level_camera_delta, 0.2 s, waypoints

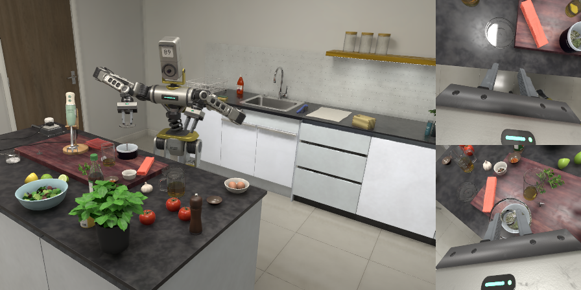R -500 602 1900, 13 70 -70, -98 0 -18, 31. L -145 617 1840, -32 87 -38, -77 -1 64, 42. Base. Camera 831, 1 36 93, 100 -3 0

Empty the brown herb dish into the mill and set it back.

R498531479503507500490 L500500500
